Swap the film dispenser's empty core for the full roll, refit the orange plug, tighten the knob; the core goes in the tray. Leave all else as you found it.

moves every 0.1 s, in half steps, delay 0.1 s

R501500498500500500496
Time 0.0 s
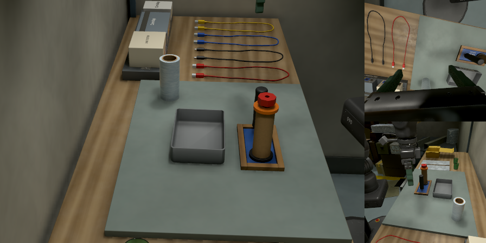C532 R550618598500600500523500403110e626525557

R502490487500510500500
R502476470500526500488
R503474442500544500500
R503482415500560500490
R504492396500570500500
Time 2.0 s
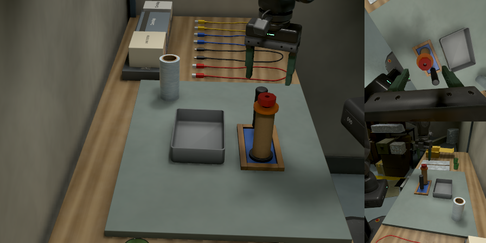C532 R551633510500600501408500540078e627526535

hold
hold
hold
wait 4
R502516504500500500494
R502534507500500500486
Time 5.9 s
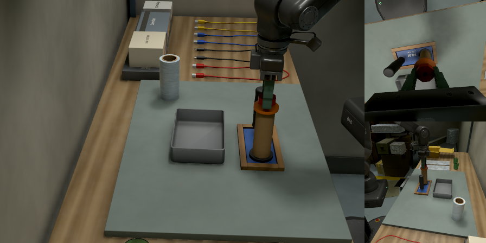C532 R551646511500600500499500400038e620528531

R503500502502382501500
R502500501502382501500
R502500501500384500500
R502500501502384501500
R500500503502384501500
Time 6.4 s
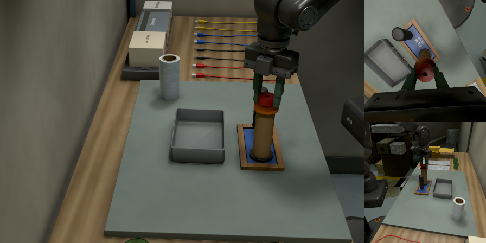C532 R551646511500600500589500454038e620528531

R500500503500384500500
R500500503502382501500
R500500503502382501500
R500500503500382500500
R500500503500384500500
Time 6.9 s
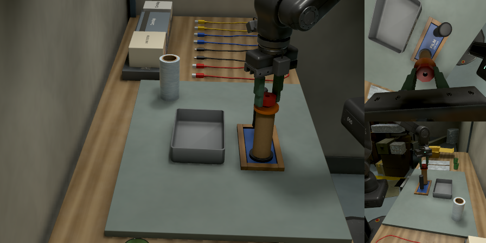C532 R551646511500600500581500558038e620528531

R500500503500384503500
R500500503499382502500
R499500502500390500515
R499500502500432500500
R500500500499476502500
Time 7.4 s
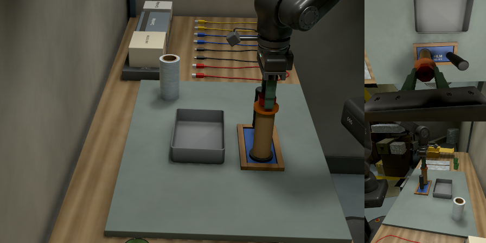C532 R551646511500600500492500600038e620528531

hold
R502498501500508500500
R502498501500548500500
R502498501500590500500
R502498501500608500500
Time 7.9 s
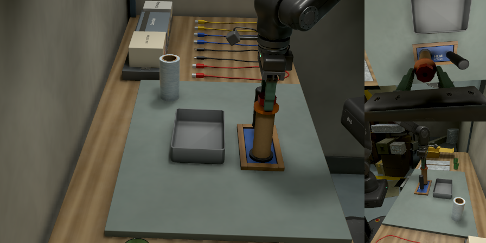C532 R551646512500600500512500599053e620528531

R502500501500612500500
R502500501500612500500
R502500501500612500500
R502498501500612500500
R502498501500612500500
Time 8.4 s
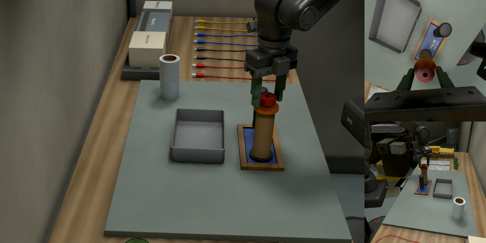C532 R551646512500600500592500539053e620528531

R500498500500612500500
R500500500500612500500
R502500501500612500500
R502500501500612500500
R502498501500612500500
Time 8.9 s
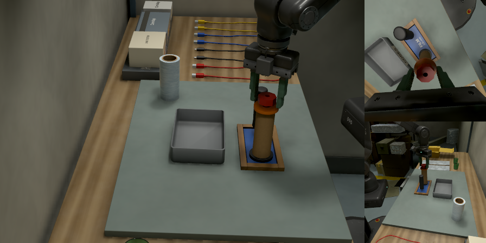C532 R551646512500600500579500439053e620528531

R502498501500612500500
R502498501500612500500
R502500501500612500500
R502500501499612502500
R502500501499612502500
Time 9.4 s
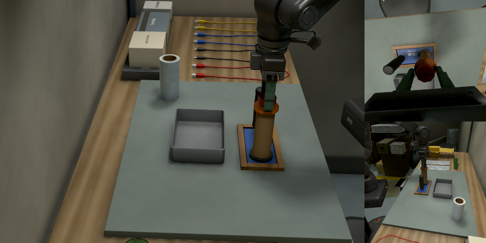C532 R551646512500600500486500401053e620528531

R502498501500612500500
R502498501500614500500
R502498501500614500500
R502500501500612500500
R500500500500612500500
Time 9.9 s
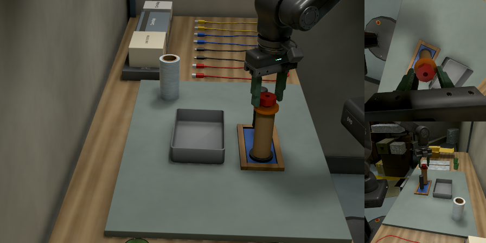C532 R551646512500600500407500464053e620528531

R500500500499612502500
R502498501499612502500
R502498501500604500460
R502498501500566500460
R502500501500524500460
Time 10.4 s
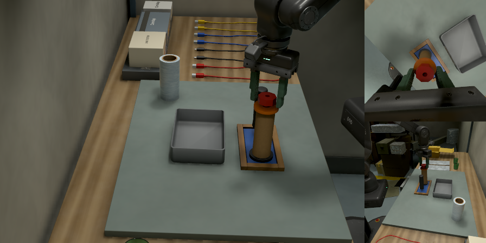C532 R551646512500600500419500558053e620528531

hold
hold
R502498501500498500462
hold
hold
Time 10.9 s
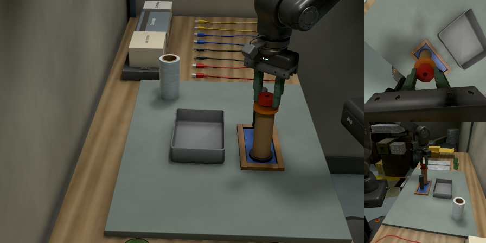C532 R551646512500600500421500562038e620528531

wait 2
R502498501500454500500
R502498501500406500500
R502498501500390500500
R502498501500388500500
R502498501500388500500
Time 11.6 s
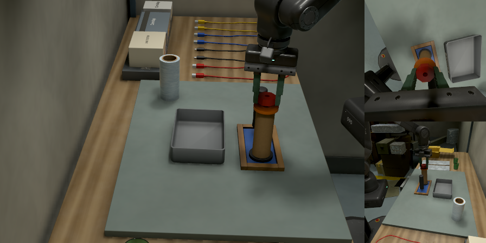C532 R551646512500600500401500511038e620528531

R502498501500388500500
R503498500500388500500
R503498500500386500500
R502498501500386500500
R502498501500388500500
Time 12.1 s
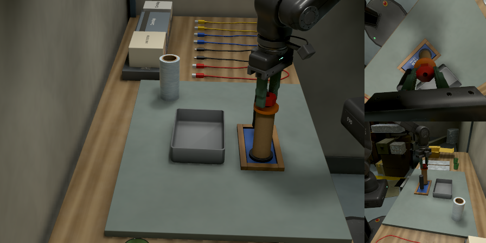C532 R551646512500600500442500419038e620528532

R502498501500388500500
R502498501500388500500
R502498501500388500500
R502498501502388501500
R502498501502388501500
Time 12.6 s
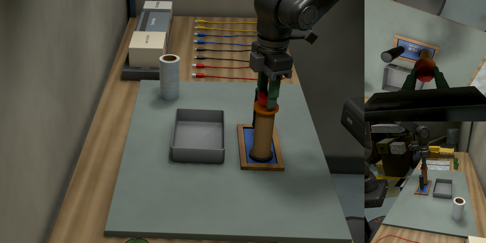C532 R551646511500600500542500409038e620528532

R502498501500388500500
R502498501500386500500
R502498501502386501500
R502498501502388501500
R500498503500388500500
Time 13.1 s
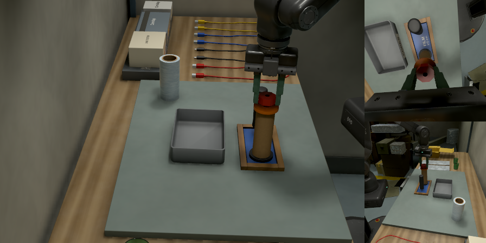C532 R551646511500600500600500492038e620528531

R500498503500388500500
R500498503502388501500
R502498501500388500500
R502498501500388500500
R502498501499386502500
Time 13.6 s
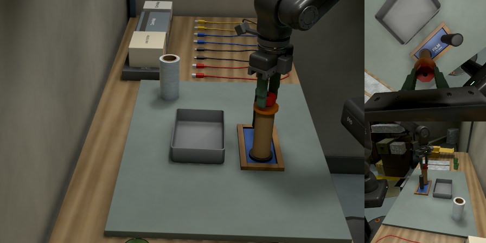C532 R551646511500600500556500583038e620528531

R502498501500394500515
R502498501500434500500
hold
hold
R502500501500508500500
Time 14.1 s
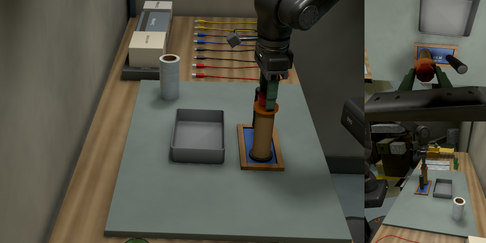C532 R551646512500600500488500599053e620528532

R502500501500546500500
R502500501500588500500
R502498501500610500500
R502498501500612500500
R500498500500612500500
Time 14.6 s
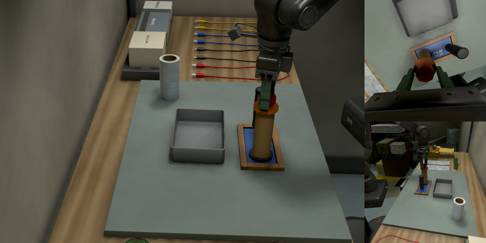C532 R551646512500600500542500591053e620528532

R500500500500612500500
R502500501500612500500
R502500501500612500500
R502498501500612500500
R502498501500612500500
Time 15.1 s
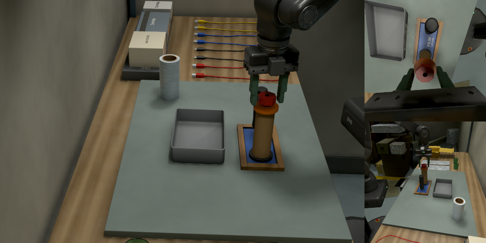C532 R551646512500600500600500508053e620528532

R502498501500612500500
R502500501500612500500
R502500501500612500500
R502500501500614500500
R502498501500614500500
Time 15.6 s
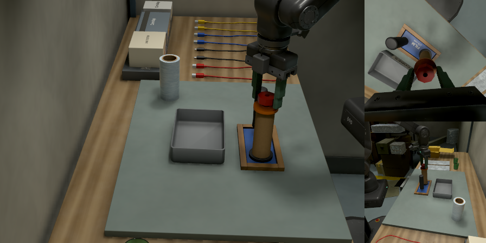C532 R551646512500600500556500417053e620528532

R502498501500612500500
R502498501500612500500
R502500501500612500500
R500500500500612500500
R500498500499612502500
